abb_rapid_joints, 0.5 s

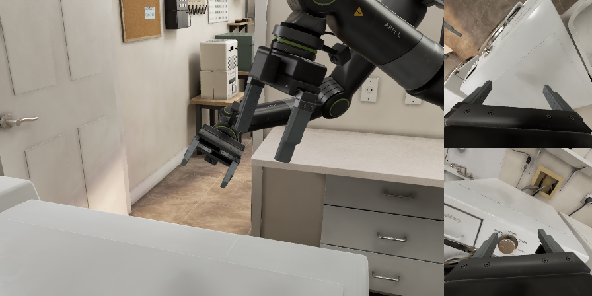R joints 20 24 65 -82 52 -113, 653 -265 1039, 67 69 -26, 71 -51 48, 86. L joints 59 -12 67 -3 -104 20, 680 1 1195, 32 -8 -95, 4 100 -7, 110. Torso joints 925. Camera 972 467 1373, -42 -85 -33, -90 44 -1
T_ROB_R: MoveAbsJ [19.8,24.4,64.9,-82.4,51.6,-112.8], vmax, fine, tool0;
T_ROB_R: g_MoveTo 86.0;
T_ROB_L: MoveAbsJ [58.7,-12.3,67.2,-3.1,-104.0,19.6], vmax, fine, tool0;
T_ROB_L: g_MoveTo 110.0;
Set_torso [924.9];

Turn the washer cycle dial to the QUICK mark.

T_ROB_R: MoveAbsJ [19.8,24.6,65.6,-82.8,51.6,-111.9], vmax, fine, tool0;
T_ROB_L: MoveAbsJ [59.1,-12.2,67.2,-2.9,-104.4,19.7], vmax, fine, tool0;
Set_torso [911.1];
